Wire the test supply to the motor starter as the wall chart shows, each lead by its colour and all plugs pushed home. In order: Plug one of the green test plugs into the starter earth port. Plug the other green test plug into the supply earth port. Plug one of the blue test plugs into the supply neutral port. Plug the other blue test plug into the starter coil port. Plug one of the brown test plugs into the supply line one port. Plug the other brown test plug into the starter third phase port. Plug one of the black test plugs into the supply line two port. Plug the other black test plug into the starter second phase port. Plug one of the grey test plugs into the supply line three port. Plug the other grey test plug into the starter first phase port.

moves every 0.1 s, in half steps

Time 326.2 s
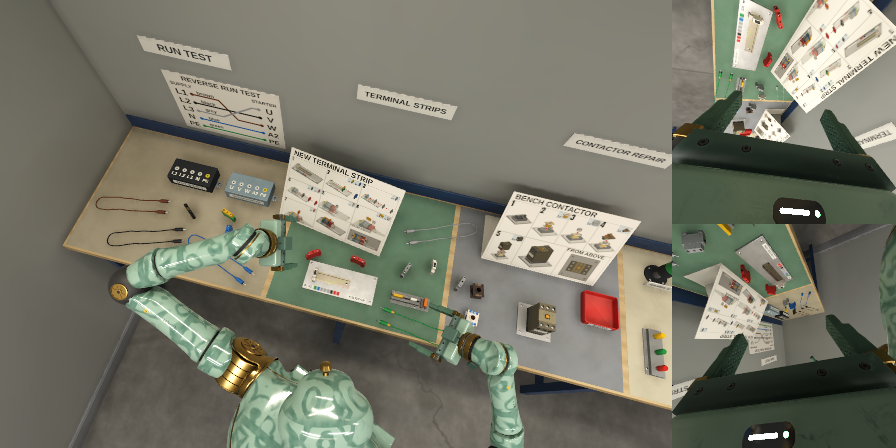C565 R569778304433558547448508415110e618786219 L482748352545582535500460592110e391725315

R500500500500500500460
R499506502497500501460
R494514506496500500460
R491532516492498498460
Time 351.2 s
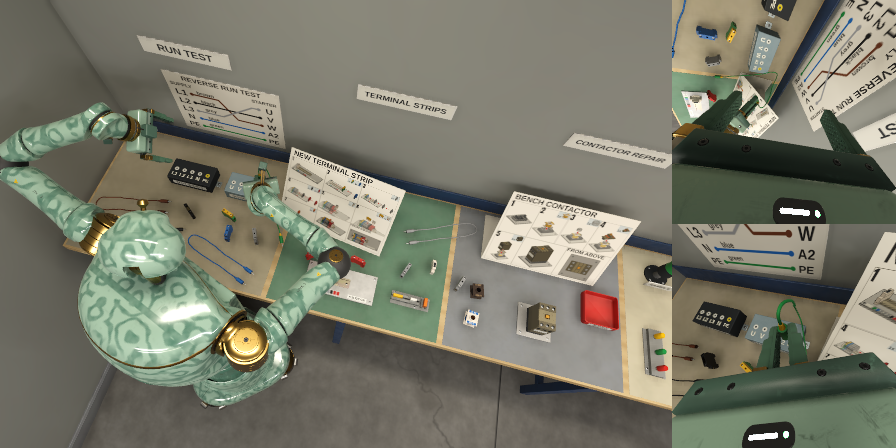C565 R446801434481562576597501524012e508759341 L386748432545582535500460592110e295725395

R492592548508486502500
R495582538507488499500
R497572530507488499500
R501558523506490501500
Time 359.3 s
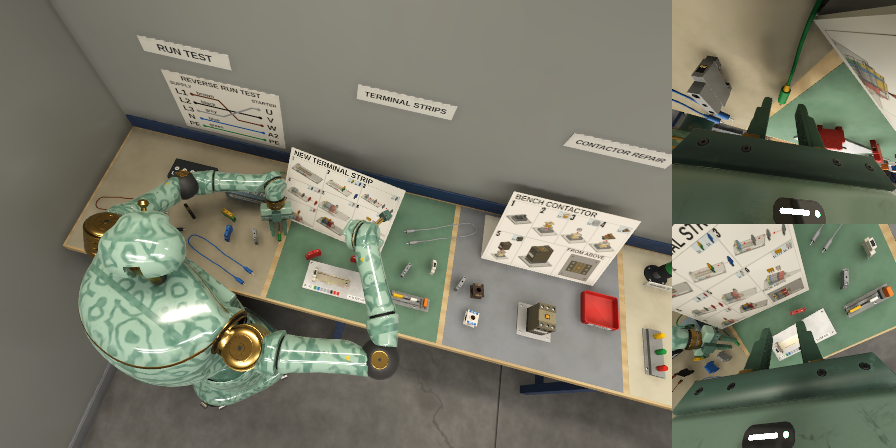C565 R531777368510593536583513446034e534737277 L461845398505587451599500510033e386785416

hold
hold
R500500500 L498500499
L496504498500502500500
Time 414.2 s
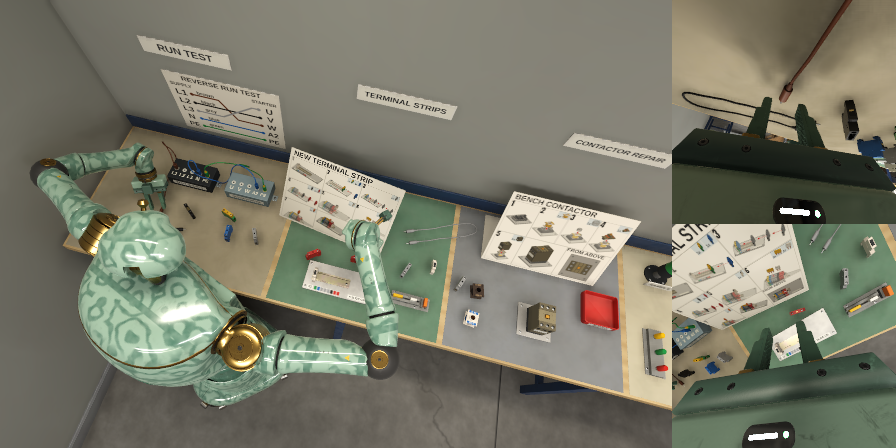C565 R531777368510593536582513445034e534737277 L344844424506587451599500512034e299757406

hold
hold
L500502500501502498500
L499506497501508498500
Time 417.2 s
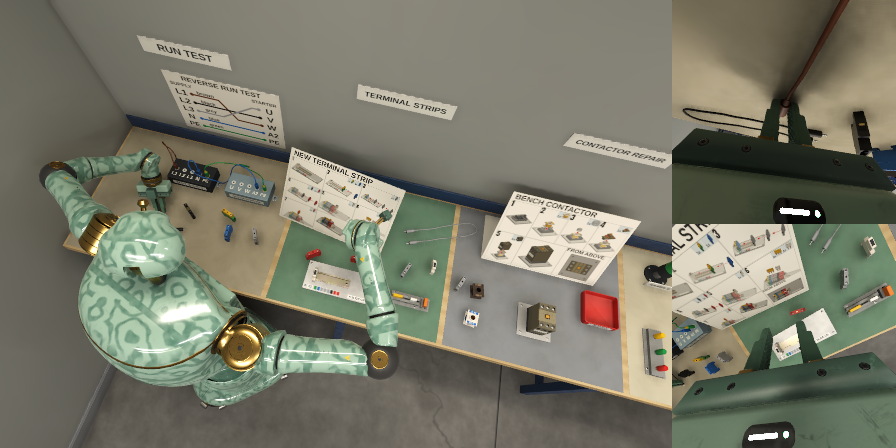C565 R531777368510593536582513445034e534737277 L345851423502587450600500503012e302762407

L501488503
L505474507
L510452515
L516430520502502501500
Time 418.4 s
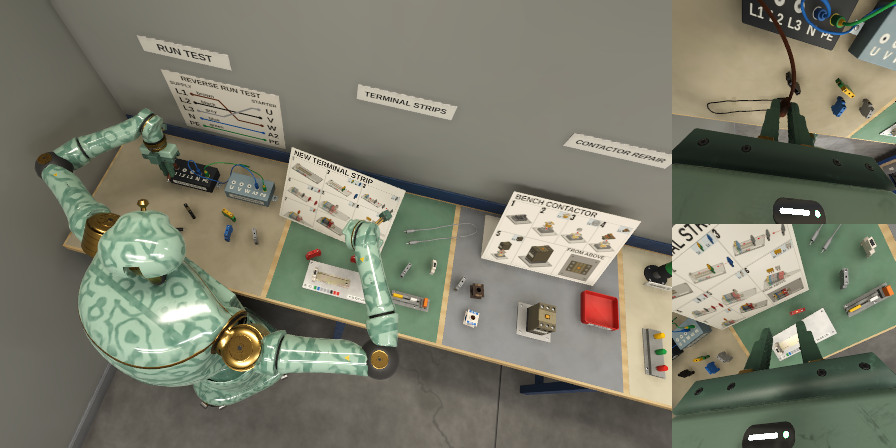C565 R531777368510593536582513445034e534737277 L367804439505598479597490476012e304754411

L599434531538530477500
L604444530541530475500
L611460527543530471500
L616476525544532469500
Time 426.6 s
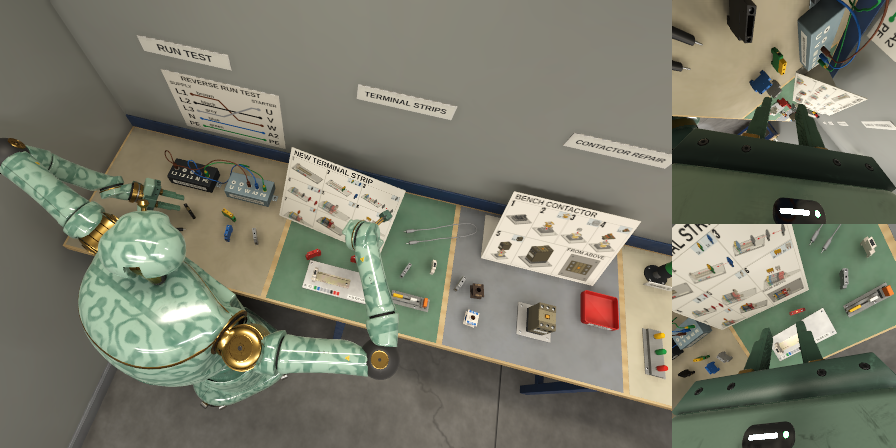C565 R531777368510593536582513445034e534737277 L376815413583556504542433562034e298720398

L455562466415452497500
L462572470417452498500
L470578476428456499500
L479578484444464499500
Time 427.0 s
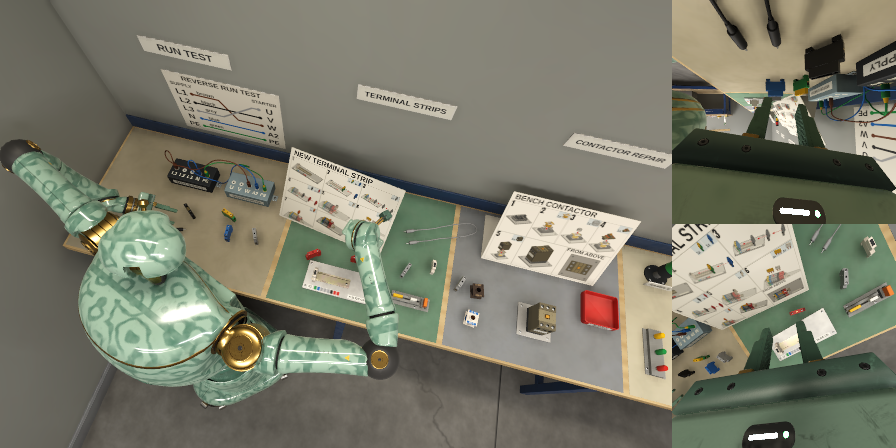C565 R531777368510593536582513445034e534737277 L367830407584555500511483598034e298731403

L488568489465476501500
L494552494483488502500
L496532498
L498520499
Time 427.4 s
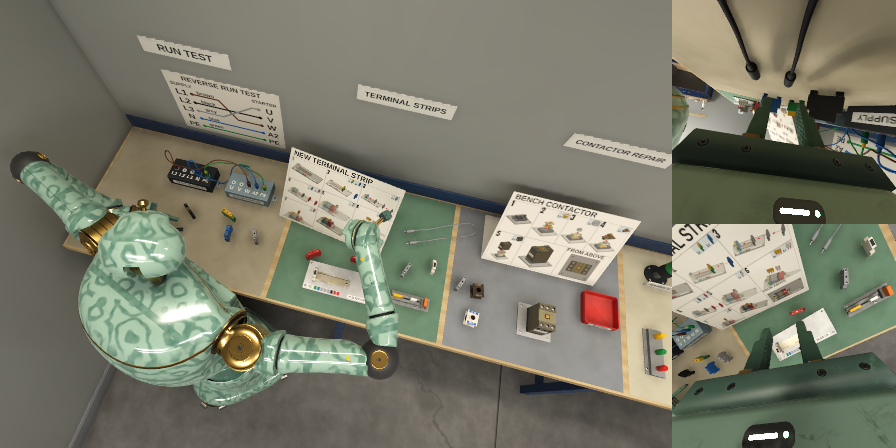C565 R531777368510593536582513445034e534737277 L365842405584554500500501600034e296743403

L500510500
hold
hold
hold
L496502498500496500500
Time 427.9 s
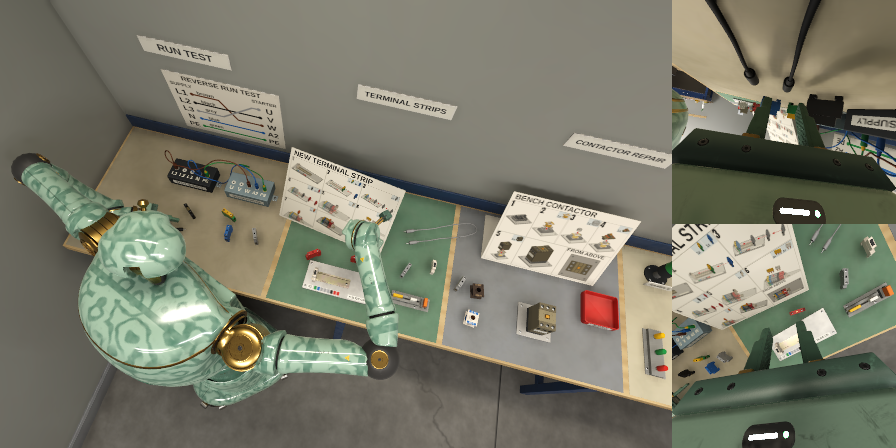C565 R531777368510593536582513445034e534737277 L365843405584555500500500600034e296744403

L493506501501494498500
L493508501501492498500
L496510500
L500510500
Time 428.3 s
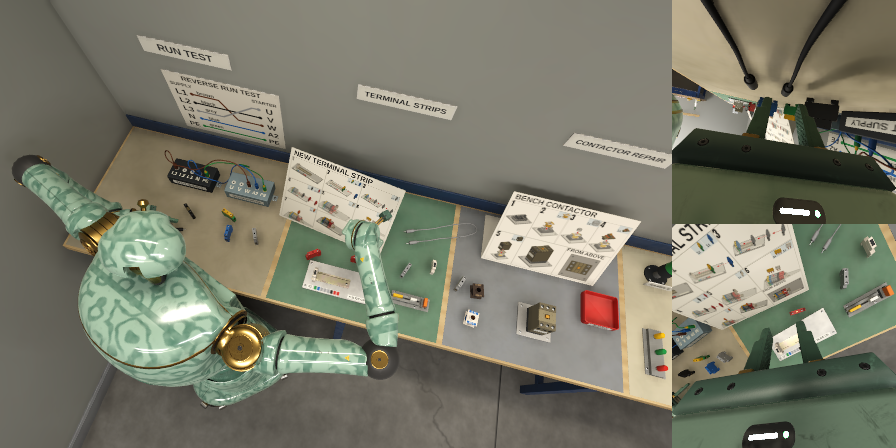C565 R531777368510593536582513445034e534737277 L364845405584554504495500600034e295746402

L500510500
L500510500
L500510500
L501512498
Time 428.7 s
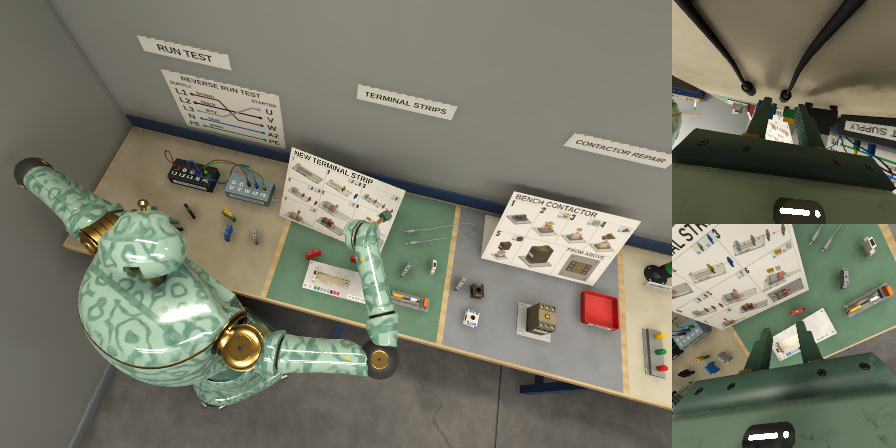C565 R531777368510593536582513445034e534737277 L364848406584554504495500600034e295749402

L499512497
L498510499
L500510500
L500512500
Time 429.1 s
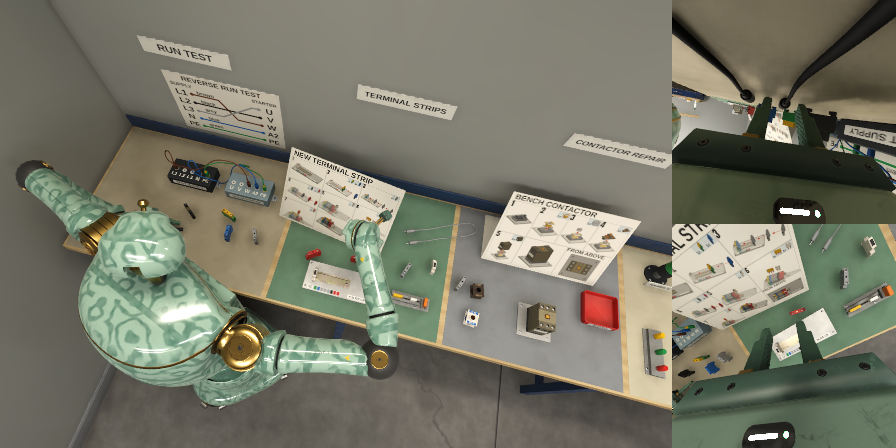C565 R531777368510593536582513445034e534737277 L364850405584554504495500600034e295751401

L500512500
L500500500
hold
hold
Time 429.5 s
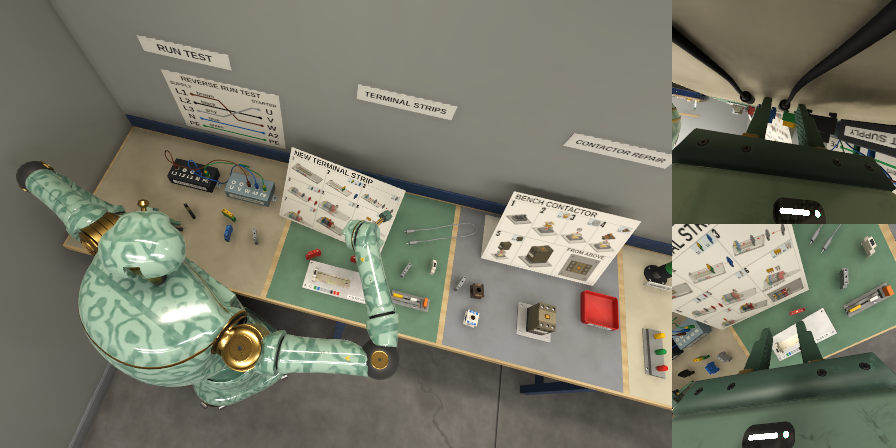C565 R531777368510593536582513445034e534737277 L365850405584554504495500600034e295752401

hold
hold
hold
L500500500500500500466
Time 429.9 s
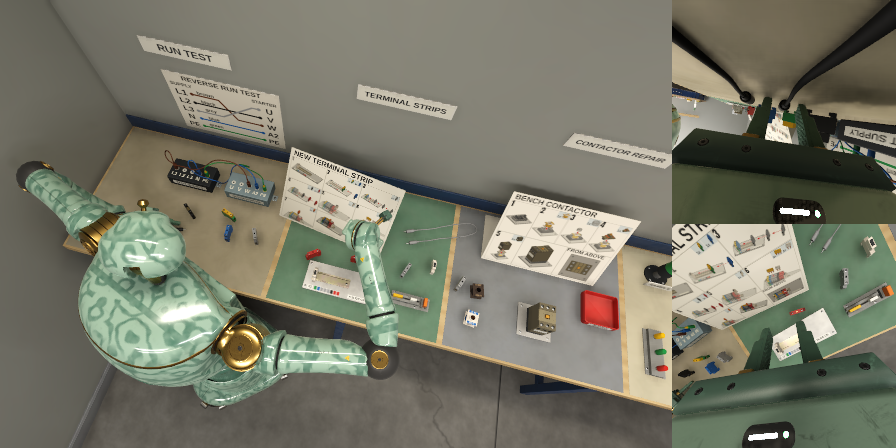C565 R531777368510593536582513445034e534737277 L365850405584554504495500600034e295752401

hold
hold
hold
hold
hold
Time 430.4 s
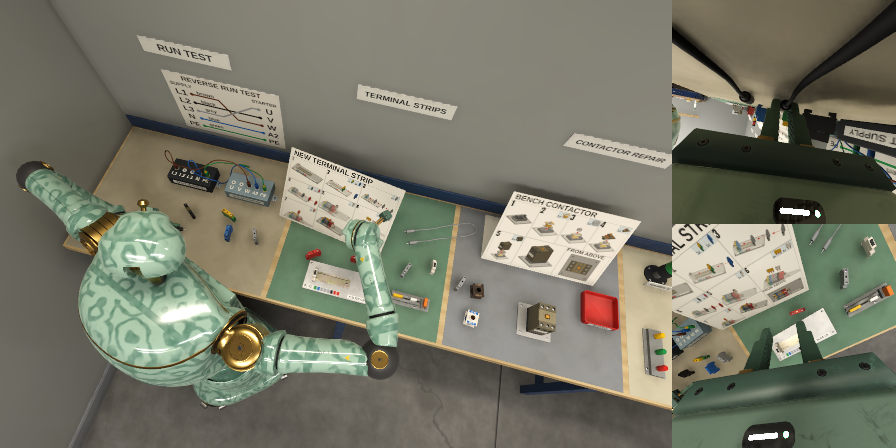C565 R531777368510593536582513445034e534737277 L365850406584554504495500600012e295752401

L496488495
L491472491
L488450489
L486430492
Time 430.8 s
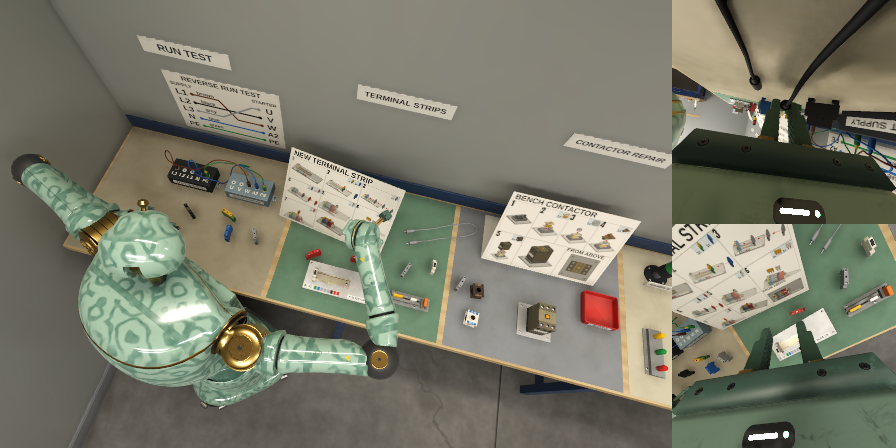C565 R531777368510593536582513445034e534737277 L362843404584555504495500600012e296745402

L485408507
L486394526
L494396553
L501408573499498497500
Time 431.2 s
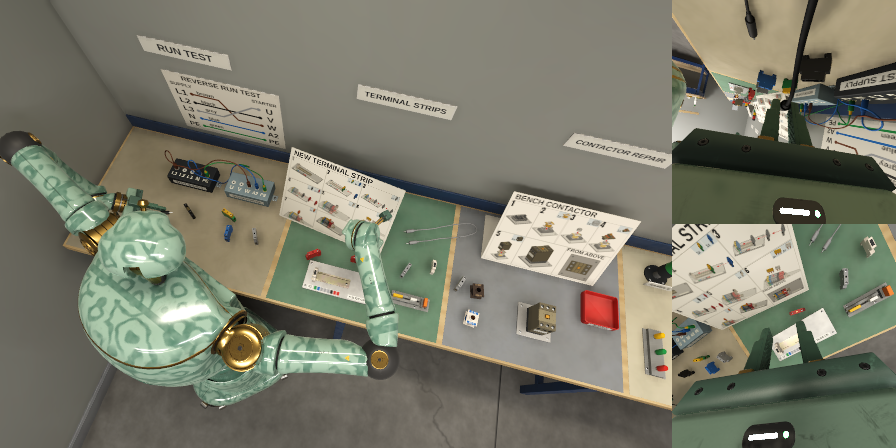C565 R531777368510593536582513445034e534737277 L360821412584555504495500600012e303722404

L507428583496488495500
L508448584488474493500
L507466570479456488500
L506478551474442486500
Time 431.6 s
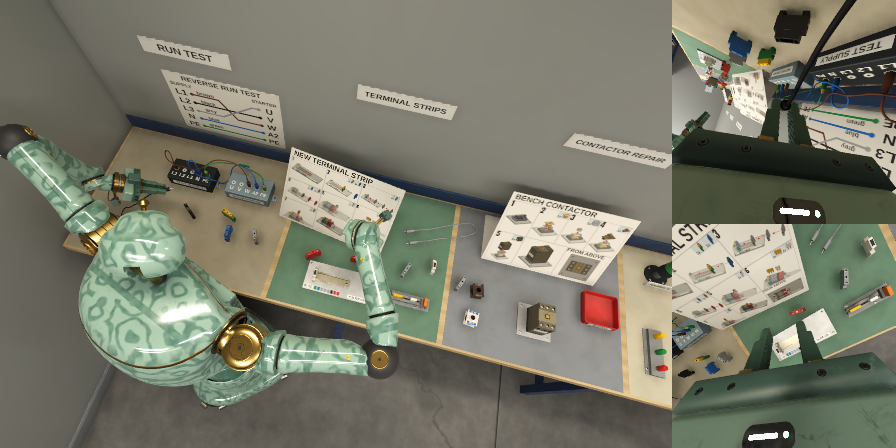C565 R531777368510593536582513445034e534737277 L361811428584551518471513595012e306713403

L505486541471436482500
L503490536470436479500
L504492534470438476500
L504492534468438476500
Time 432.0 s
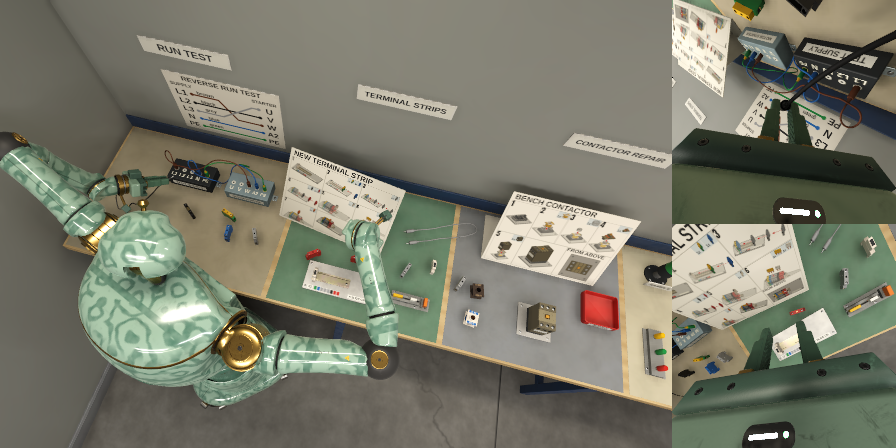C565 R531777368510593536582513445034e534737277 L362809436577545545437541566012e301715398

L504494534467440473500
L504494534468442471500
L504496534466442470500
L504498534467442468500
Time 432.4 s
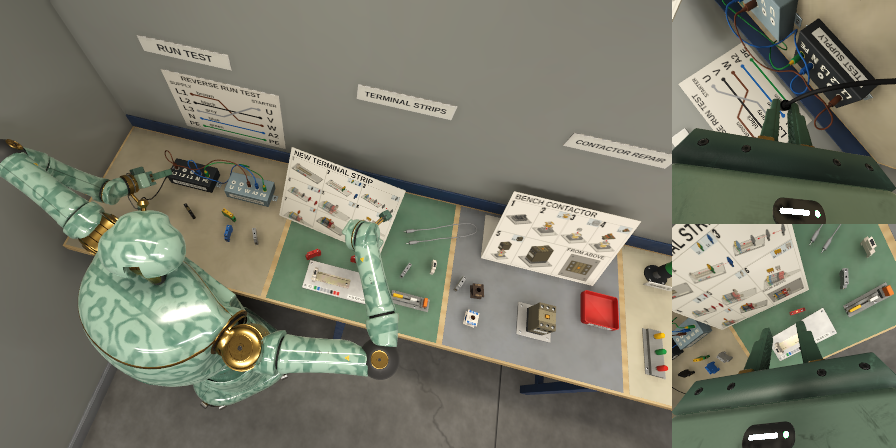C565 R531777368510593536582513445034e534737277 L364808443562544565430568521012e297719396

L502500533468442467500
L502500533469444465500
L502502530467446464500
L503504529467446464500
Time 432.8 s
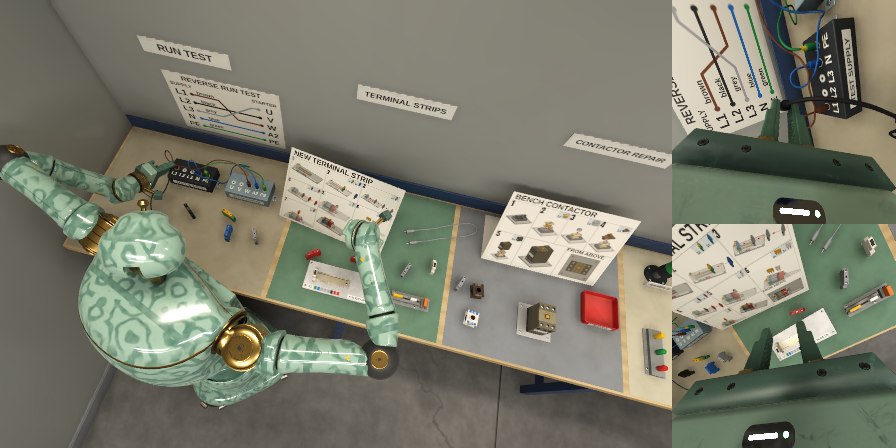C565 R531777368510593536582513445034e534737277 L364808451545547576451584476012e295726396

L503506529468446462500
L501506528468446462500
L499506527467448461500
L501508523468448459500
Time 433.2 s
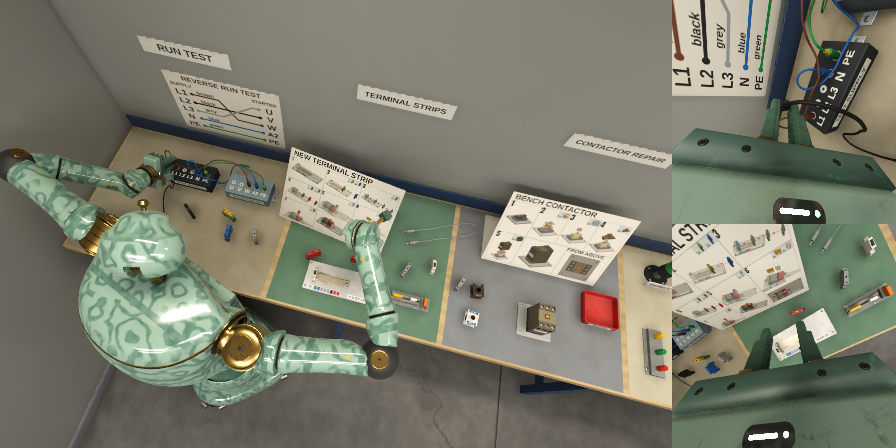C565 R531777368510593536582513445034e534737277 L365810457530556578493582444012e294733398

L502510522468448459500
L500512521466450458500
L498514520466450458500
L499514518466452458500
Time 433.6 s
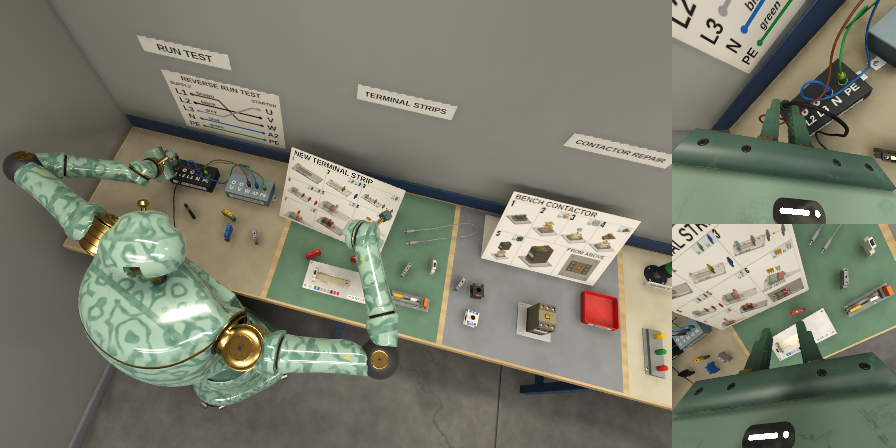C565 R531777368510593536582513445034e534737277 L365813461521567571541560431012e295739400

L499514513466452458500
L499516511463452459500
L497520510463452459500
L495522509465454460500
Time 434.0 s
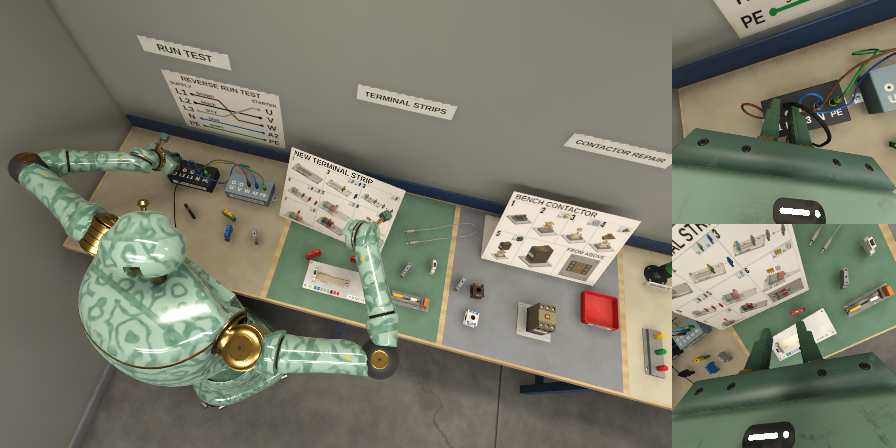C565 R531777368510593536582513445034e534737277 L365817464520579558578523442012e295742402

L495528504469462465500
L495534502474472472500
L493530496485484485500
L492524493494494494500
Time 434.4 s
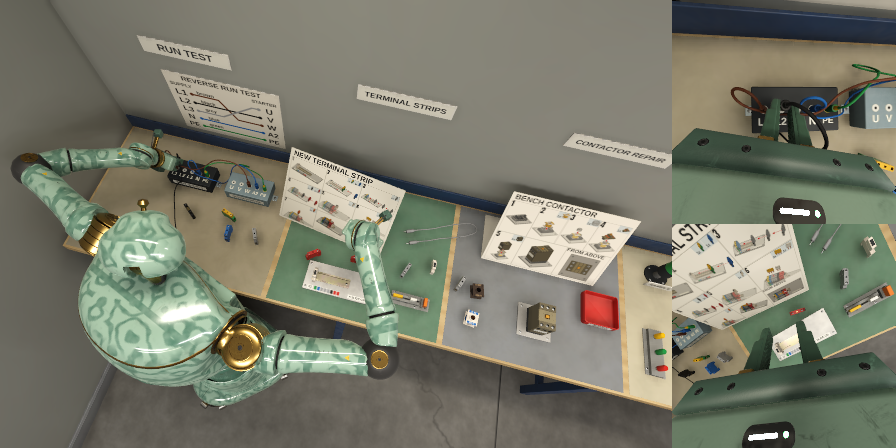C565 R531777368510593536582513445034e534737277 L364823464524584549589500455012e296744402

L495516493
L496510495
hold
hold
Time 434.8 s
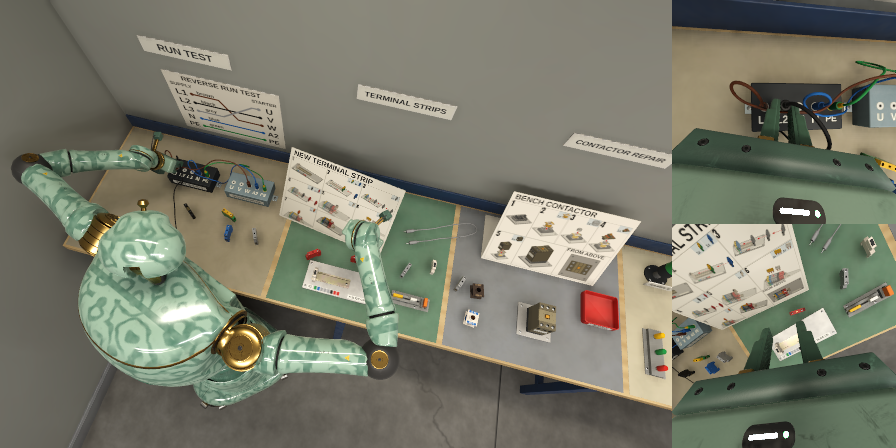C565 R531777368510593536582513445034e534737277 L363825464525584549589500455012e296745402

hold
hold
hold
L505500507
L510502515
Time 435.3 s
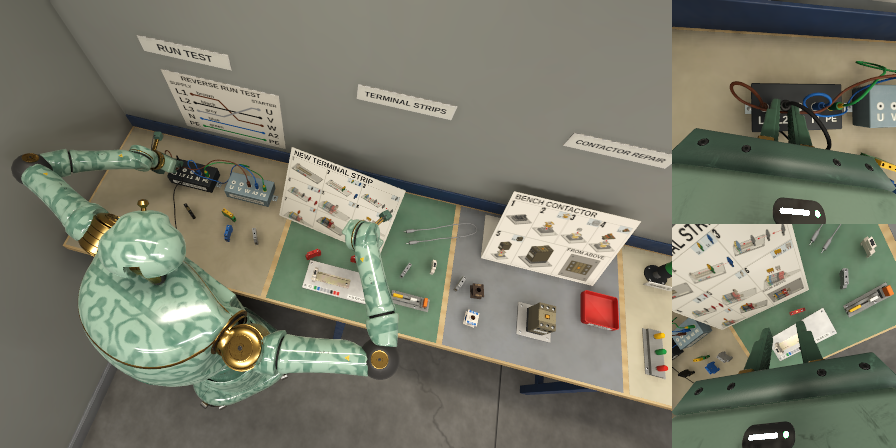C565 R531777368510593536582513445034e534737277 L364825464525584549589500455012e296745403

L508506514
L507510508
L503516504
L500520500
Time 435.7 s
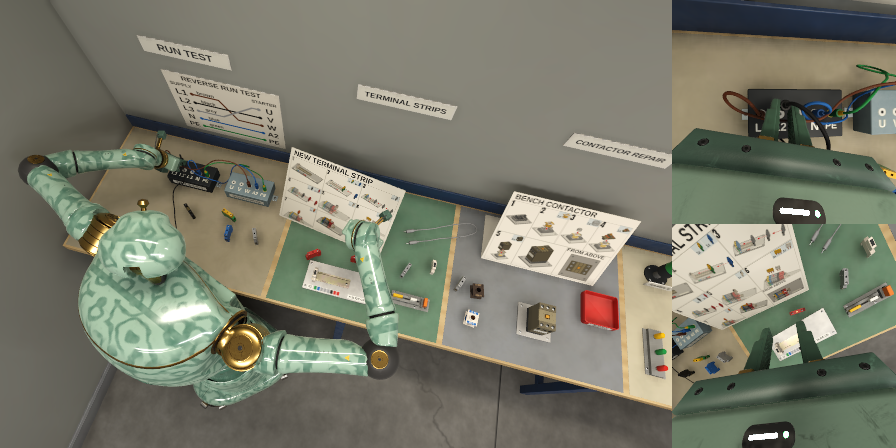C565 R531777368510593536582513445034e534737277 L365828466525584549589500455012e297749404

L499520497
L498518495
L496512491
L496506491
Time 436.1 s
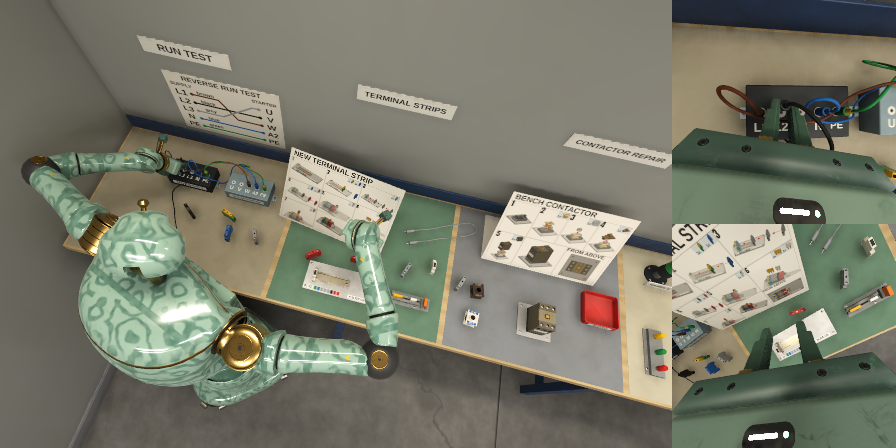C565 R531777368510593536582513445034e534737277 L365832466525584549589500455012e297751404

L496502491
L498500492
L498500495
hold
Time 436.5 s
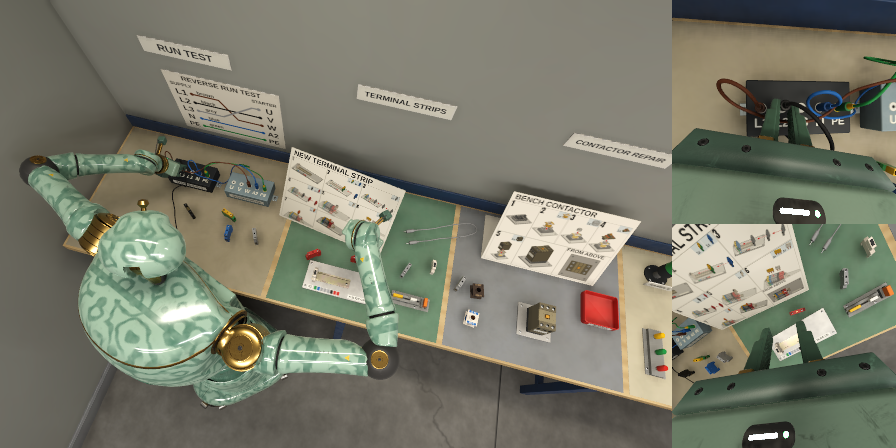C565 R531777368510593536582513445034e534737277 L364832464525584549589500455012e297750404

L499502497
L499504497
L500506500
L500508500
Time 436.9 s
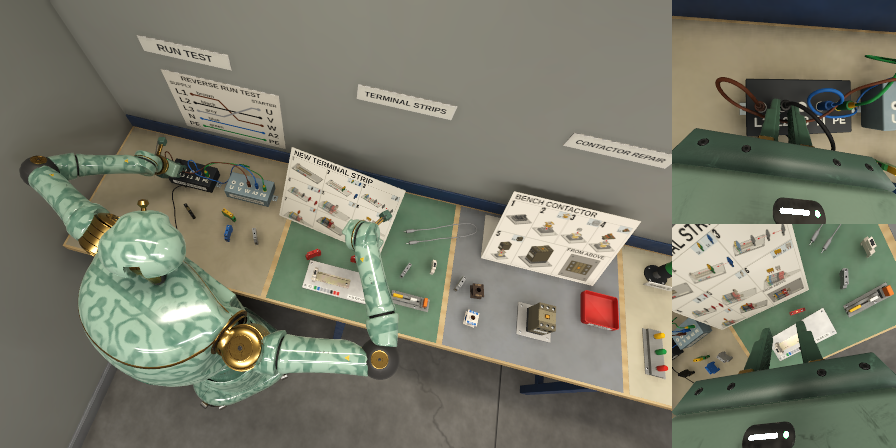C565 R531777368510593536582513445034e534737277 L364833464525584549589500455012e297750404

hold
hold
hold
L500514500
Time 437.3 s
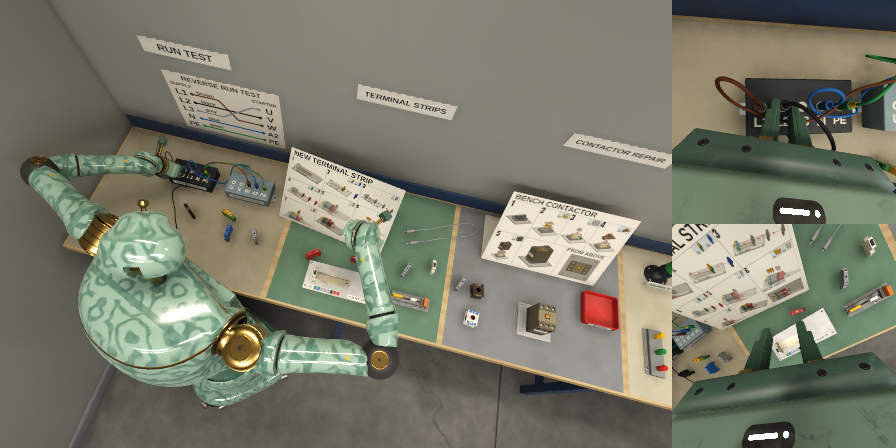C565 R531777368510593536582513445034e534737277 L364834464525584549589500455012e297751404

L500524500
L500530500
L500534500
L500528500
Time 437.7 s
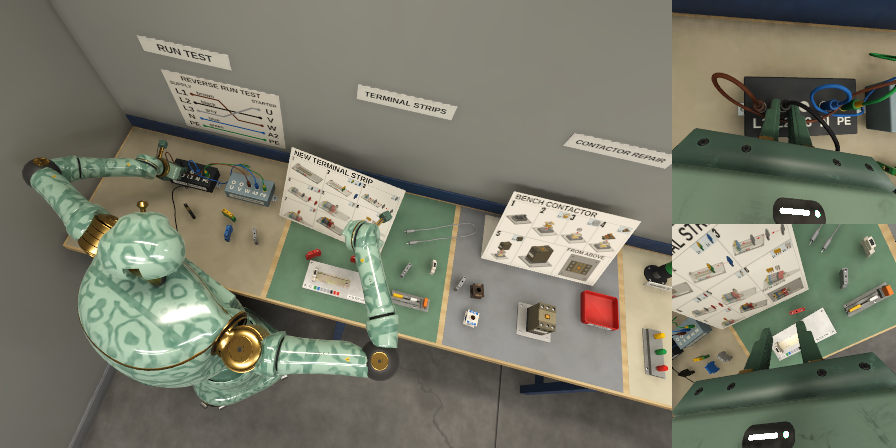C565 R531777367510593537582513445034e534737277 L364836464525583551589500455012e298753404

hold
L500518500
L500510500
L500508500496500503500
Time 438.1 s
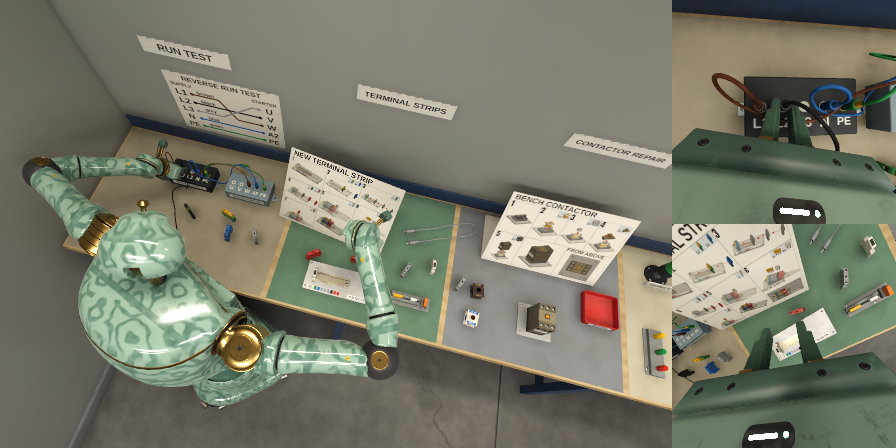C565 R531777368510593536582513445034e534737277 L364836464525583550589500455012e298752404

hold
hold
hold
L499500502500500500500
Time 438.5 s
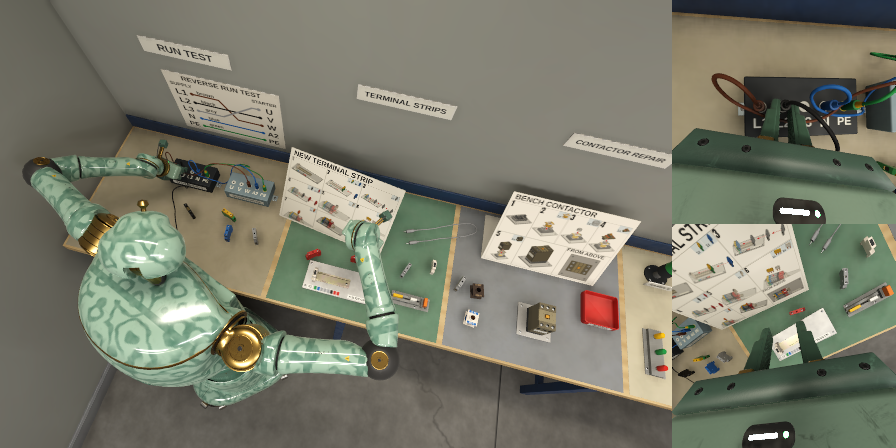C565 R531777368510593536582513445034e534737277 L364836464525583550589500455012e298752404

hold
hold
hold
L500500500500500500510
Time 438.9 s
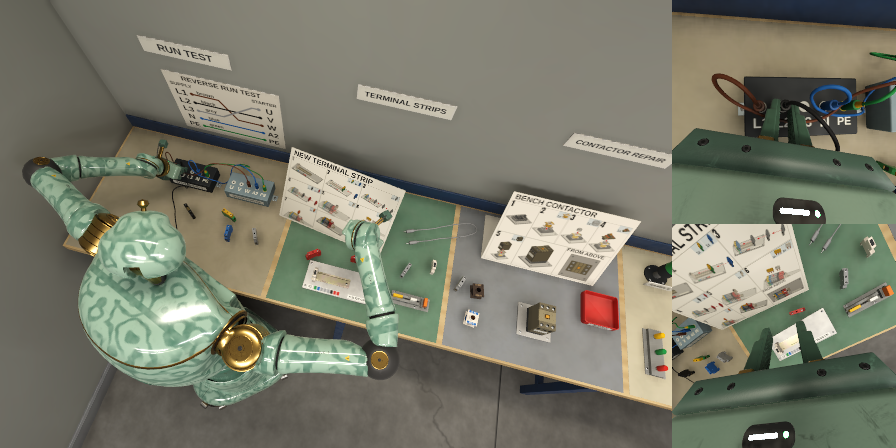C565 R531777368510593536582513445034e534737277 L364836464525583550589500455012e298752404

L500500500500500500509
hold
L500500500
hold
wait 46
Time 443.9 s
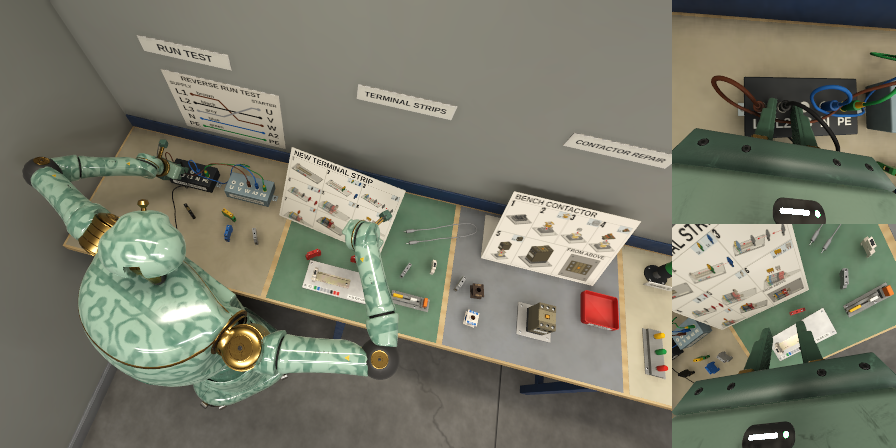C565 R531777368510593536582513445034e534737277 L364836464525583550589500455021e298752404

L499496497
L497492494499500502500
L493482487
L493472485
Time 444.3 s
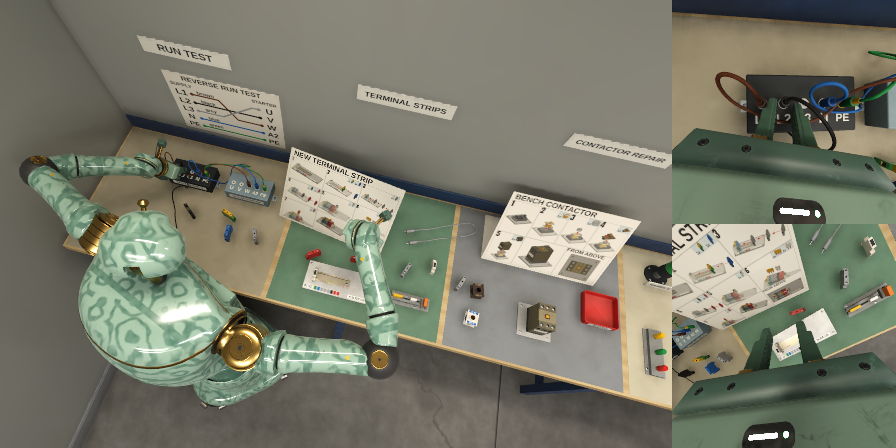C565 R531777368510593536582513445034e534737277 L363833462524584549589501455021e297750404

L493468480498500499500
L492464477
L492450464494494499500
L496434445486486497513
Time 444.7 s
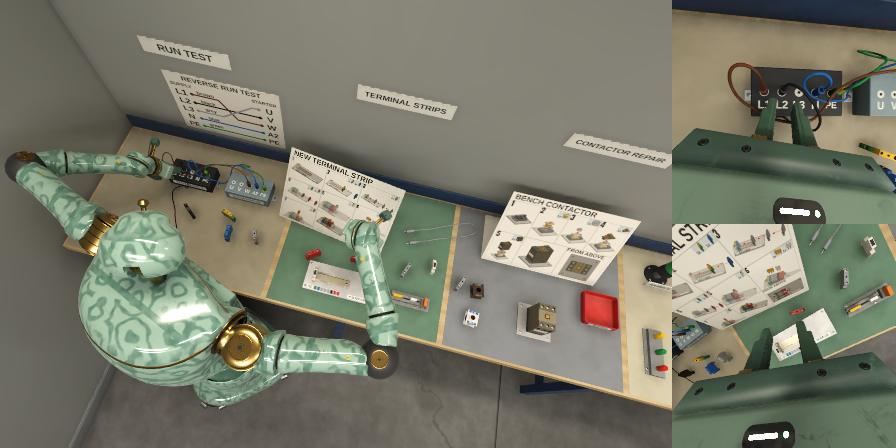C565 R531777368510593536582513445034e534737277 L362826457524585548590499457021e295740401

L507432433475474495500
L520440426462466495500
L526452414452462496500
L528460399447462496500
